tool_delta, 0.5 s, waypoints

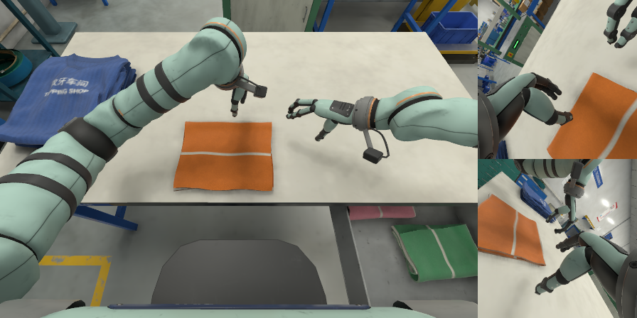R 159 393 289, -31 93 19, -77 -36 52, 79, tips 13 -7 104, 18 83 106, 4 86 106. L -3 389 349, -6 99 -14, -29 -15 -95, 39, tips 13 -13 105, 18 -65 105, 4 -65 105. Base. Head 0 53. Camera 1298, 0 89 45, 100 0 0

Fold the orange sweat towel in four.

R549517553483527439500t500499501i500502499m500500500 L574439555448495516501t500500500i499499501m500499500 B500500500
